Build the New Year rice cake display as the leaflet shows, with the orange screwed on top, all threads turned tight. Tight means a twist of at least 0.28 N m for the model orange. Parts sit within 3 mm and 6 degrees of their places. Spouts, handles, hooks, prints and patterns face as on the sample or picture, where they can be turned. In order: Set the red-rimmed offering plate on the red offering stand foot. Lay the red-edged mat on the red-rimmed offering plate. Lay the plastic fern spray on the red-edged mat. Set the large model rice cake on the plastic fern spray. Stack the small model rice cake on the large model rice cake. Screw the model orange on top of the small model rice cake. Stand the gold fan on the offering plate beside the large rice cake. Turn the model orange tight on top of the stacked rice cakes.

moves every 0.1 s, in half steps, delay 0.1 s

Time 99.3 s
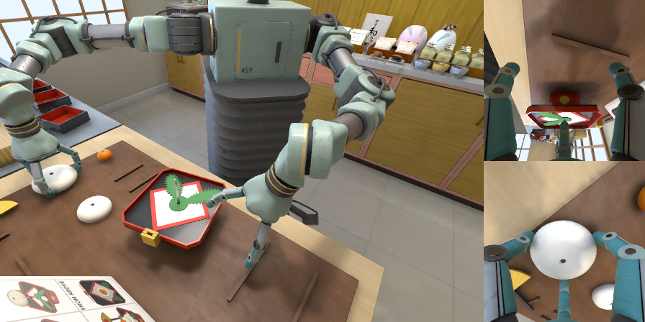C539 R375620370500600500598500481098t500441647i549528646m451528647e370547439 L505608326465593513514519403142t500582647i571459647m429459647e571556374

R581400476
R615404467
R643416456
R654430453
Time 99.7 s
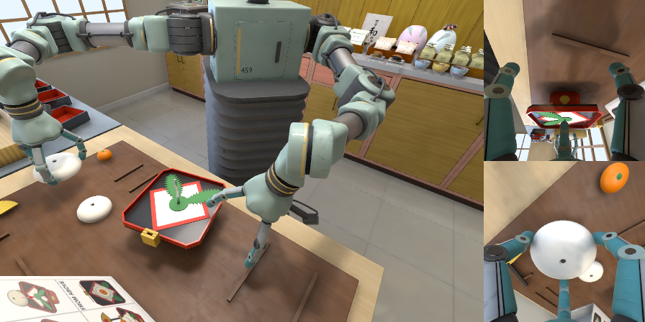C539 R388606366500600500598500481098t500441647i549528646m451528647e370545435 L506607326465593513514519403142t500582647i571459647m429459647e571556374

R661438452
R663444451i480491498
R665444452
R664446450e556464355
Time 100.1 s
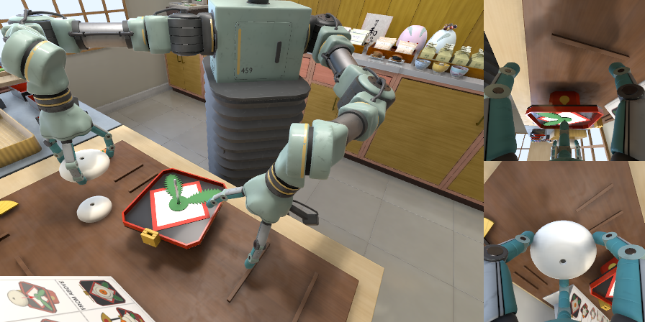C539 R413596357500600500598500481098t500441647i549528646m451528647e372541418 L506608326465593513514519403142t500582647i571459647m429459647e571556374

R663446453e571460353
R663446451e581456357
R657448454e590456366
R652452456
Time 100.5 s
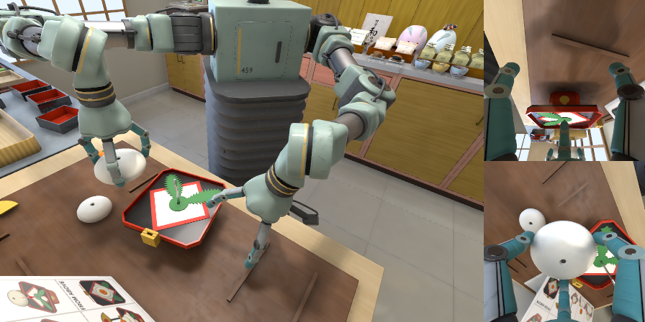C539 R440588349500600501598500481098t500441647i549528646m451528647e382535394 L506608326465593513514519403142t500582647i571459647m429459647e571556374

R638458460
R623468465
R594482474
R567492482
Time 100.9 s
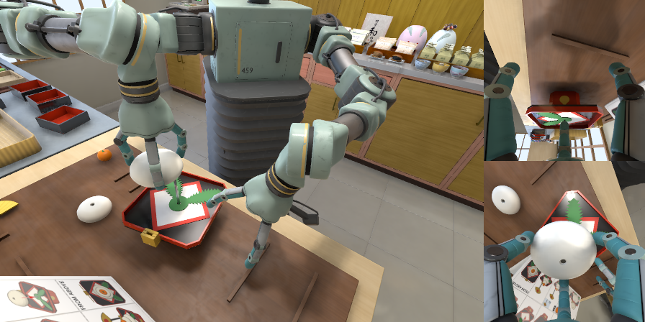C539 R462582342500600501598500481098t500441647i549528646m451528647e398529375 L506607326465593513514519403142t500582647i571459647m429459647e571556374

R536498492
hold
hold
hold
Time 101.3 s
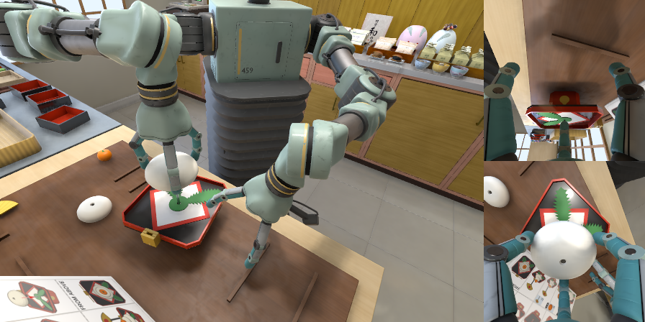C539 R468583340500600501598500481098t500441647i549528646m451528647e405529370 L506607326465593513514519403142t500582647i571459647m429459647e571556374

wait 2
R505502502
R505508502
R505512502
R503512503 L500498504
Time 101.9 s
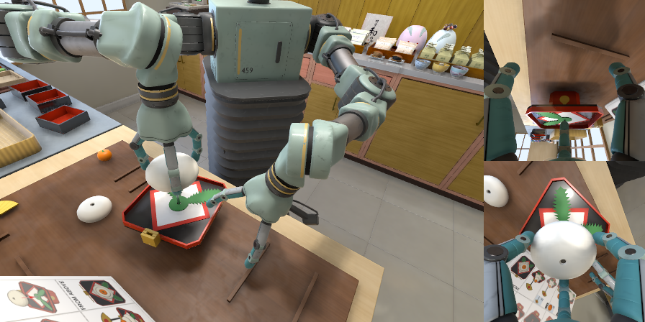C539 R468583340500600501598500481098t500441647i549528646m451528647e405529369 L506607326465593513514519403142t500582647i571459647m429459647e571556374

R503514503m520491498 L493504503
R502516504 L486512502
R502530504 L483518501
R501544502 L483520501
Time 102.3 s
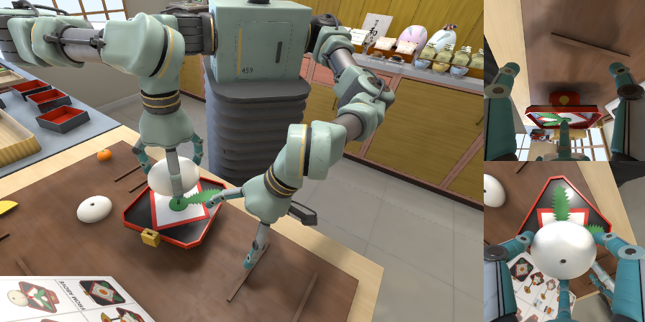C539 R469586340500600501598500481098t500441647i549528646m451528647e405531369 L505608326465593513514519403142t500582647i571459647m429459647e570556374

R501560502 L490520502
R502568504 L495516503
R502564504 L499514503
R503552503 L502514504
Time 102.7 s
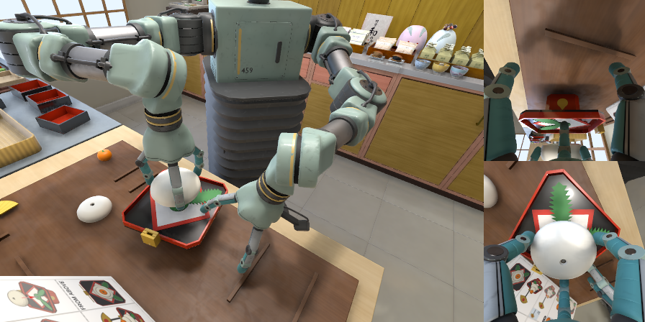C539 R468595340500600501598500481098t500441647i549528646m451528647e405536369 L502612326465593513514519403142t500582647i571459647m429459647e567558374

R503536501 L502514504
R501524502 L502512504
L502508504
R502504504
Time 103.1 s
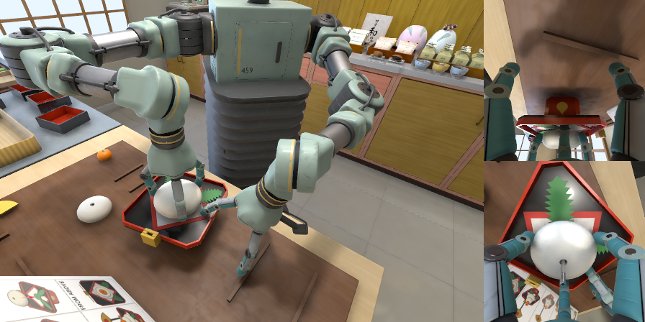C539 R469603340500600501598500481098t500441647i549528646m451528647e405540369 L502615326465593513514519403142t500582647i571459647m428458646e567559374

L502502504499498498500m502501501
L502500504
Lm504502502
L502500504499500498500
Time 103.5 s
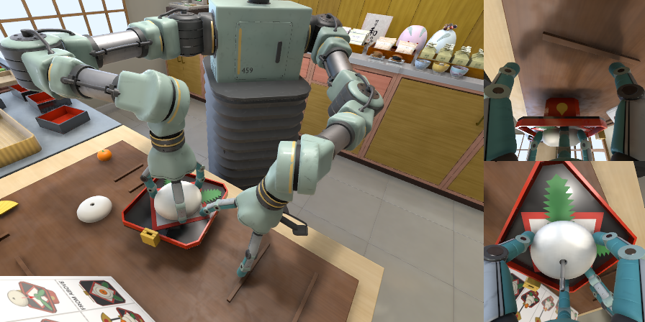C539 R468604340500600501598500481098t500441647i549528646m451528647e405541369 L502615326464592513514519403142t500582647i571459647m427457645e567560374

Lm504503502
Rt500511500i484492499m516493499 Lm505503502
Rt500504500i494497500m506497500
R501494502t500499500i501500500m499500500 Lm506504503
R501492502t500498500i502501500m498501500
R501488502t500497500i502502500m497502500 Lm506504503
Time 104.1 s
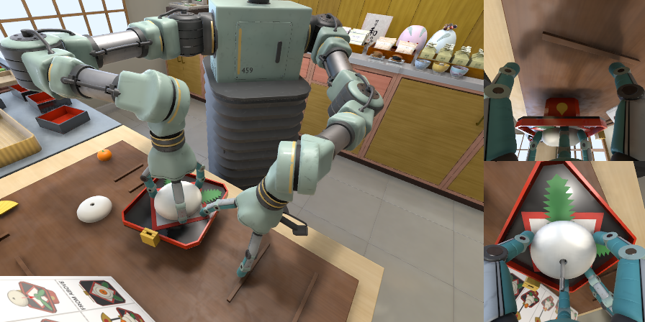C539 R469604340500600500598500481101t500440647i550529646m450529647e405541369 L502615326464592513514519403142t500582647i571459647m427458645e567560374

R501476502t500496500i503502500m497502500 Lm507504503
R499466503500498500500t500493500i508505500m493504500
R478460506500486500500i507504500m494504500 L502500504
R451462509500472500500t500497500 Lm508504504
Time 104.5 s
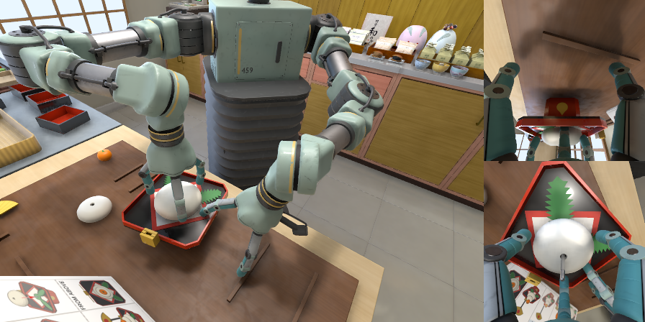C539 R468601340500600500598500482113t500434647i555532647m445532647e404540369 L502615326464592513514519403142t500582647i571459647m427458646e567560374

R416474513498454501500
R390486515498442501500 Lm508505504
R374498519498434501500
R370506518501430502500 Lm509505503
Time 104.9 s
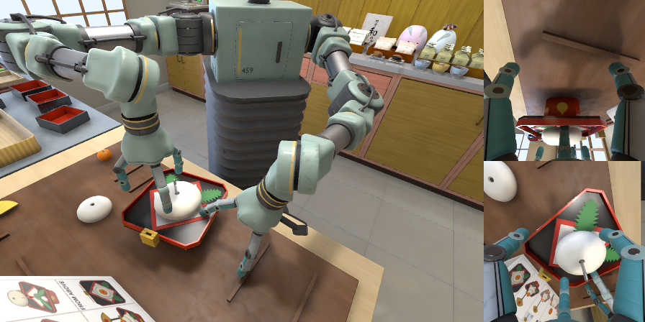C539 R455597341500600500600500507119t500432647i558534647m442534647e396537376 L502615326464592513514519403142t500582647i571459647m428458646e567560374

R368512519501428502500
R369518517501426502500
R370524518500428500500
R375530516498430501500
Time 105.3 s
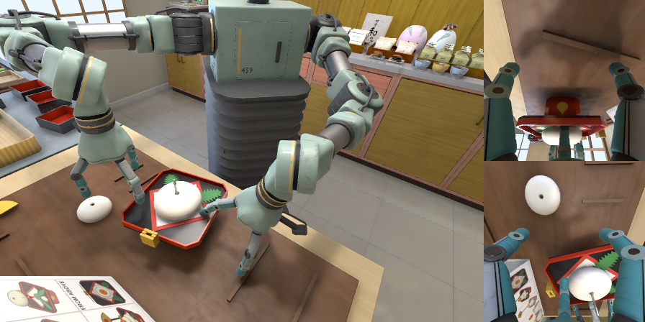C539 R433599344500600500589500545119t500432647i558534647m442534647e384537391 L502615326464592513514519403142t500582647i571459647m429459646e567560374

R389538516498438501500
R409544513499448503500
R438544509499464503500
R463540506 Lm508504504
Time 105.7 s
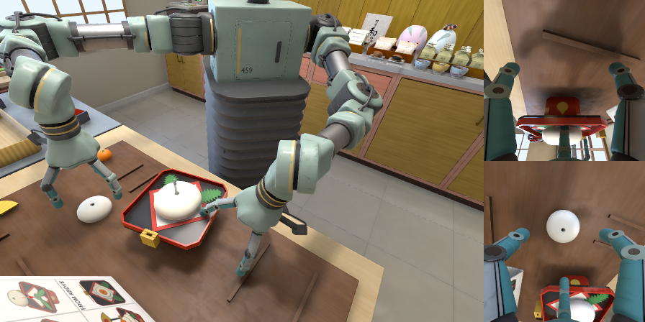C539 R416606346501600500569500572119t500432647i558534647m442534647e377540404 L502615326464592513514519403142t500582647i571459647m429459646e567560374

R484526503500490500500
hold
hold
R502498504
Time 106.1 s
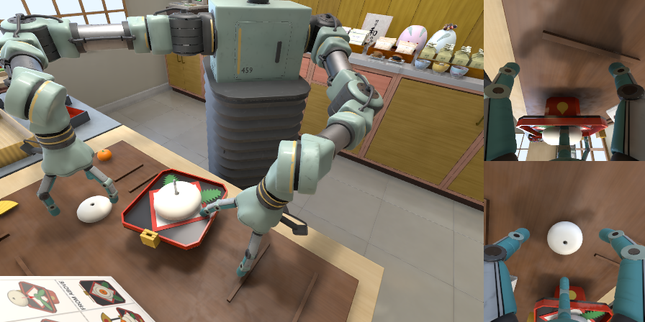C539 R412611346500600500564500576119t500432647i558534647m442534647e376541406 L502615326463592513514519403142t500582647i571459647m428459647e567560374

Lm509505503
hold
hold
R501512502501502502500t500504500i497498500m502499500
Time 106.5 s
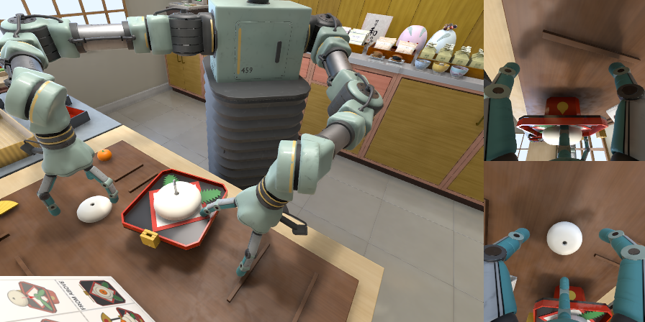C539 R412611346500600500564500576119t500432647i558534647m442534647e376541407 L502615326463592513514519403142t500582647i571459647m429459647e567560374

R499530503t500506500i496497500m503498500
R499546503i496497500m503498500
R501554502i496497500m504498500
R503552501498500501500i495498500m504498500
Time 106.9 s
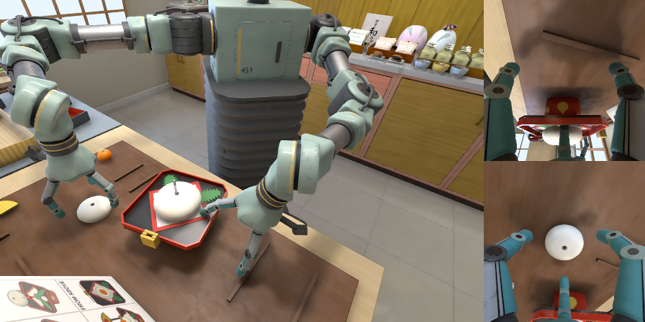C539 R412616347500600500565500576110t500438647i554531647m445532647e376542406 L502615326463592513514519403142t500582647i571459647m429459647e567560374

R503544503t500501500i495498500m504498500
R501528502t500502500i495498500m504498500
Rt500503500i496497500m504498500
Rt500504500i496497500m504498500
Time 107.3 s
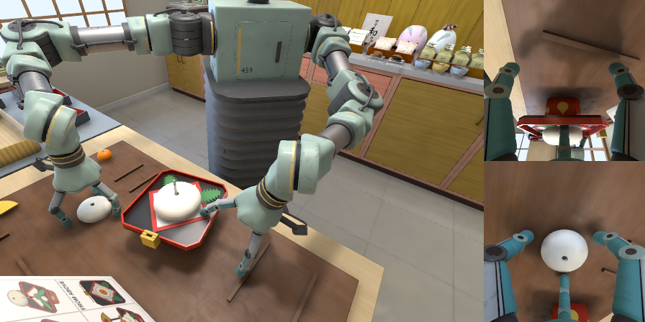C539 R412623346499600500565501576101t500439647i549529646m449530647e377543404 L502615326463592513514519403142t500582647i571459647m429459647e567560374

Rt500504500i496497500m504498500
Rt500503500i495498500m504497500
Rt500503500i495498500m504497500
Rt500503500i495498500m504497500
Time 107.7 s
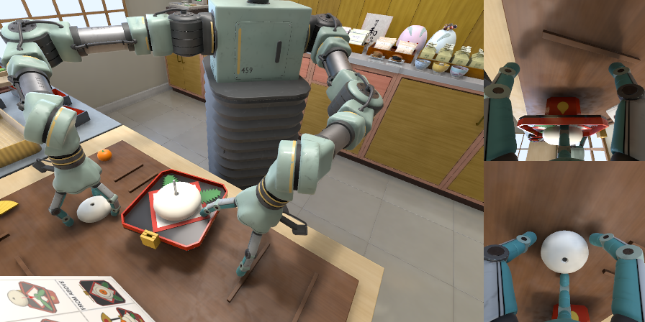C539 R412623346499600500565501576091t500444647i544526646m454527647e377544404 L502615326463592513514519403142t500582647i571459647m429459647e567560374

Rt500504500i496497500m504498500
Rt500504500i496497500m504498500
Rt500504500i496497500m504498500
Rt500504500i496497500m504498500 Lm507504503
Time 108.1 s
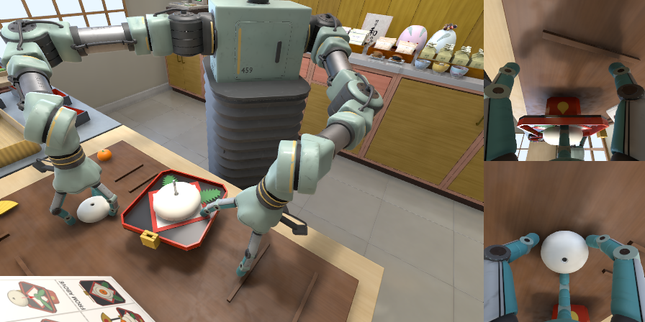C539 R412623346499600500565501576081t500448647i539523647m458524647e377544404 L502615326463592513514519403142t500582647i571459647m429459647e567560374

Rt500505500i496498500m504497500
Rt500505500i500501500m501500500
Rt500505500i500501500
Rt500505500m500501500
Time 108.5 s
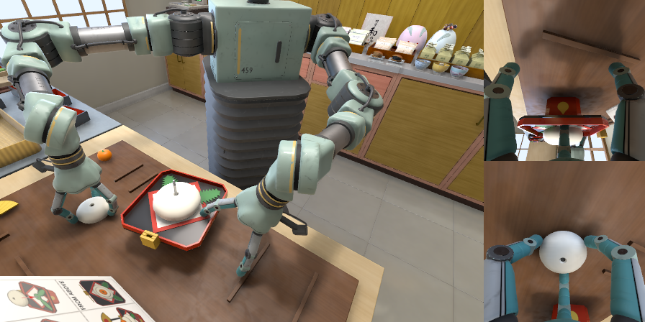C539 R412623346499600500565501576075t500454647i538522647m460523647e377544404 L502615326463592513514519403142t500582647i571459647m429459647e567560374

Rt500501500i498499500m502499500 Lm508505503
Rt500504499i492495499m508495499
Rt500508498i486492497m514491497
Rt500511497i484491496m516490496
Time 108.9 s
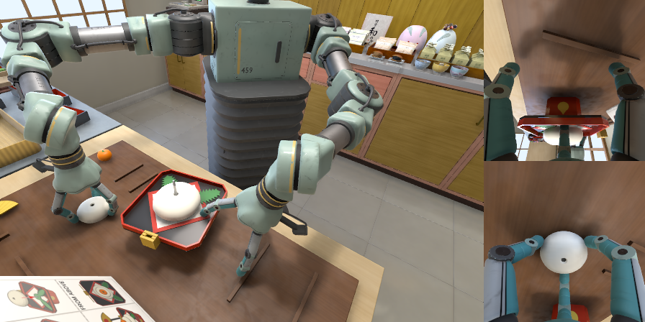C539 R412623346499600500565501576073t500455647i537521647m461523647e377544404 L502615326463592513514519403142t500582647i571459647m429459646e567560374

Rt500511498m515492497
hold
hold
R502482504 L503500503
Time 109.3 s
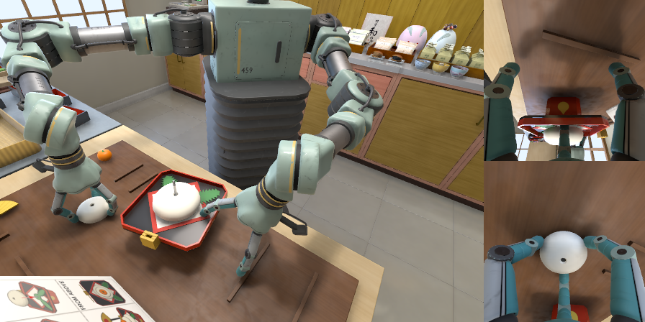C539 R412623346499600500565501576071t500456646i536521646m461522647e377544404 L502615326463592513514519403142t500582647i571459647m429459646e567560374

R503462503 L503498501
R510432502500498500500
R520408500500494500500 L501498502
R547386496500486500500e509472481 Lm507504503e487498500
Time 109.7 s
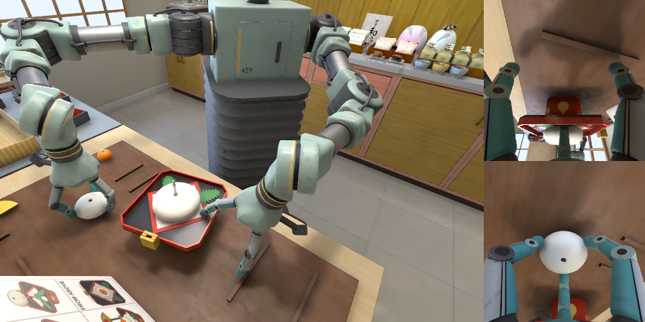C539 R412617347500600500565500576071t500456646i536521646m461522647e377543405 L502615326464592513514519403142t500582647i571459647m430459647e567559374

R574378492500478500500
R605384489500468500500
R626398486501462502500 Lm505503503
R641416485501456502500
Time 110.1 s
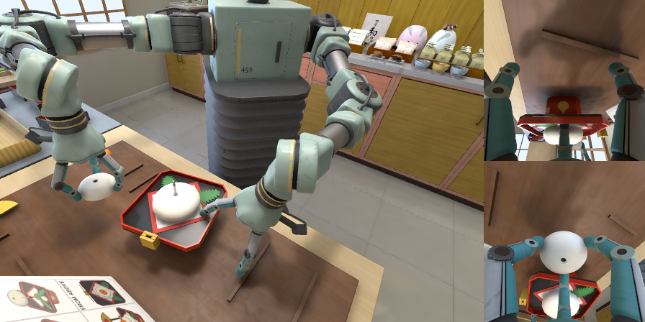C539 R424599345500600499555501584071t500456646i536521646m461522647e379538401 L502614326464592513514519403142t500582647i571459647m430460647e566559374

R647428485500456500500
R647438485500456500500e579452399 Lm505503502
R643446485500456500500
R630454486500460500500
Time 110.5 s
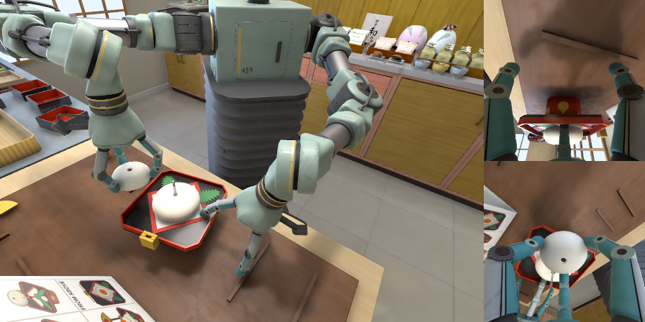C539 R447588342499600499533501595071t500456646i536521646m461522647e389531385 L502614326464592513514519403142t500582647i571459647m430459647e566559374

R612466490502466499500
R584478492502474499500 L503500503
R560490496499482498500 Lm505503501
R535498499499490498500
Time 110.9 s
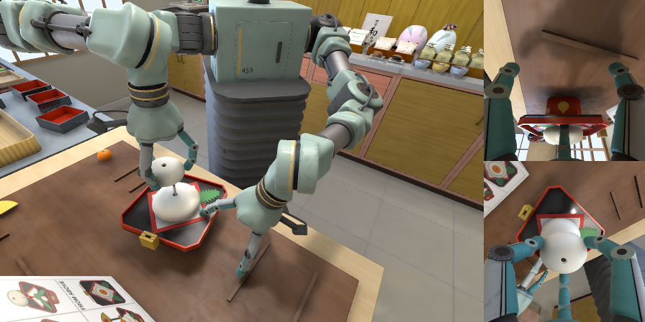C539 R465583340499600500514500599071t500456646i536521646m461522647e402525373 L502614326464592513514519403142t500582647i571459647m429459647e566559374

hold
R505498502
Lm504503502
hold
hold
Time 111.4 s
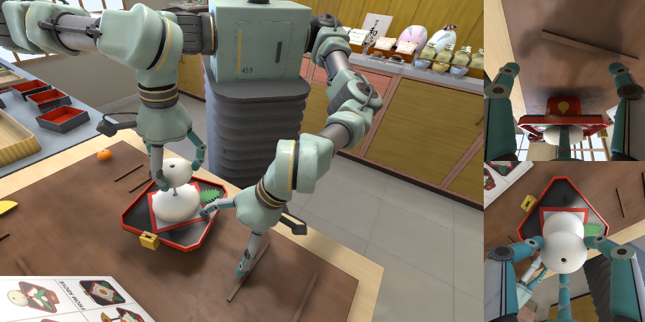C539 R468583339500600500511500599071t500456646i536521646m461522647e405525370 L502614326464592513514519403142t500582647i571459647m430459646e566559374

R499502498
R498508496i485493497m516493497 Lm504502502
R498514496
R499516498
R501516502
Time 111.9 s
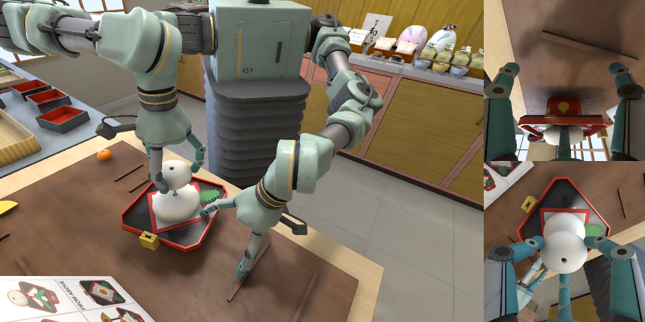C539 R468585339500600500511500599071t500456646i537521647m461522647e405526370 L502614326464592513514519403142t500582647i571459647m429459646e566559374

R501518502
R502522504
R501526502
R502530504
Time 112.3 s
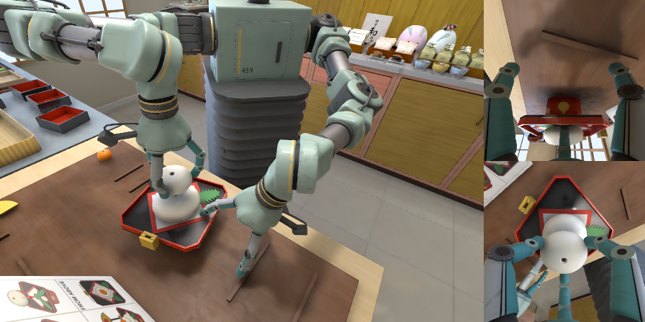C539 R467588338500600500511500599071t500456646i537521647m461523647e405528370 L502614326464592513514519403142t500582647i571459647m429459647e566559374

R501530502
R502530504
R501526502
R501516502i484493496m515492497
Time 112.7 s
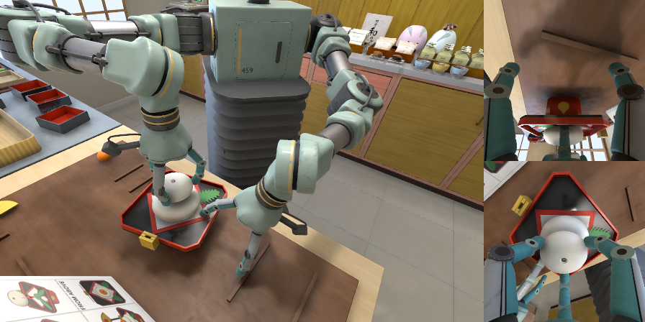C539 R467594338500600500511500599071t500456646i537521647m461523647e404531369 L502614326464592513514519403142t500582647i571459647m429459647e566559374

hold
hold
hold
Rt500508499i488495497m512494498
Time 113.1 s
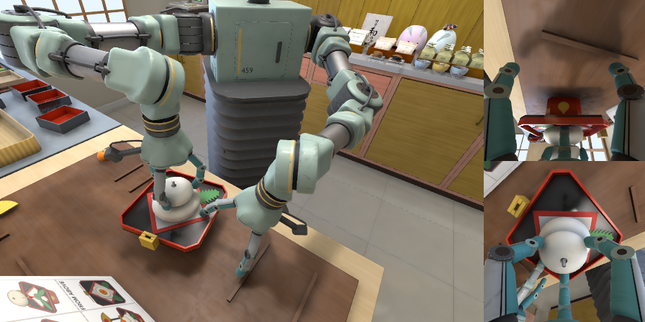C539 R467596338500600500511500599071t500456646i536521647m461522647e404532369 L502614326464592513514519403142t500582647i571459647m429459647e566559374

R502494504t500503500i496498500m504498500
R502492504t500499500i501500500m499500500
R502488504t500498500i502501500m498501500
R502476504t500497500i503502500m497502500
R498464505500496500500t500496500i503502500m497502500
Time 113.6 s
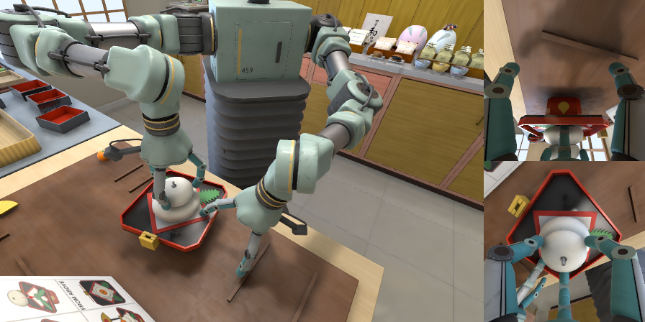C539 R467595339500600500511500599075t500455647i538522647m459523647e404532369 L502614326464592513514519403142t500582647i571459647m429459647e566559374

R481462520500486500500t500493500i507504500m495503500
R459468539501470502500
R431484561501454502500i505503500
R413500578500440500500 Lm504502503
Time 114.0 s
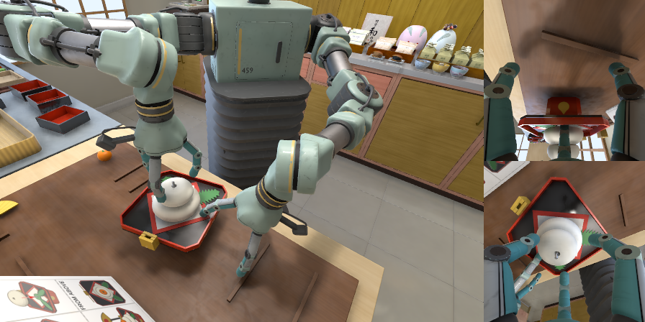C539 R464590342500600500502500600088t500448647i544526647m455526647e402529372 L502615325464592513514519403142t500582647i571459647m429459646e566559374

R400514588500434500500
R397522592500430500500
R394526591501430502500 Lm505502502
R396528590501428502500
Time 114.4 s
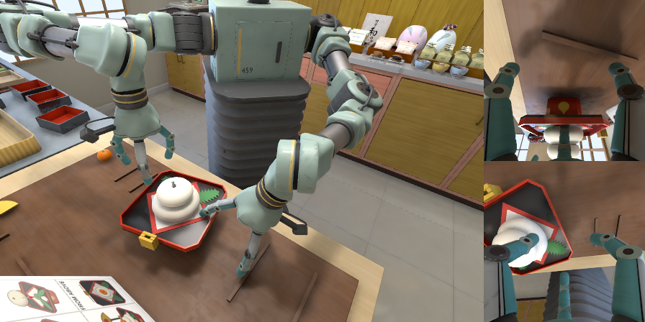C539 R447592355500600499466501594090t500447647i546526647m454526647e388531387 L502614326464592513514519403142t500582647i571459647m429459648e566559374

R396530590501428502500 Lm505502501
R397530592501428502500
R397530592501428502500
R397528592501428502500 Lm504502501
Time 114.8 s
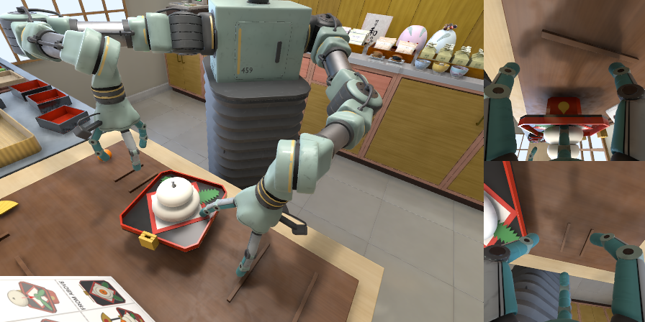C539 R430597369500600499432500573090t500447647i546526647m454526647e375539409 L502614326464592513514519403142t500582647i571459647m429459647e566559374

R397528592501428502500e474562664
R397530592501430502500e487550667
R398532589501430502500e499534664
R402534587503432501500e508514655
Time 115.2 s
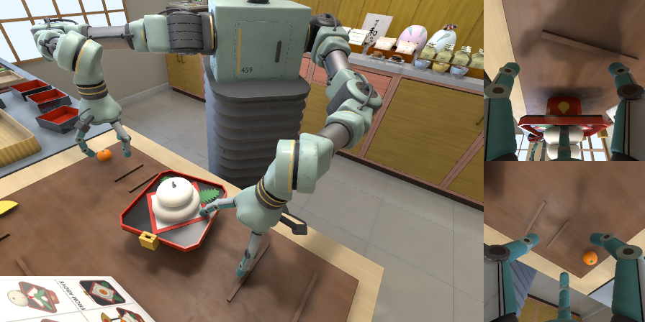C539 R413603384500600499409500542090t500447647i546527647m454526647e370549436 L502614326464592513514519403142t500582647i571459647m429459646e566559374

R410530577501438502500 Lm504503502
R425528566501446502500
R446526549501460502500
R463522535500474500500
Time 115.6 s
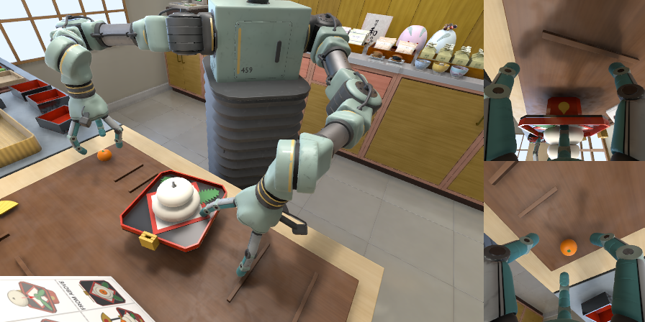C539 R399608396500600500400500509090t500447647i546527647m454526647e372550459 L502614326464593513514519403142t500582647i571459647m429459646e566559374

R480514518500486500500
hold
hold
hold
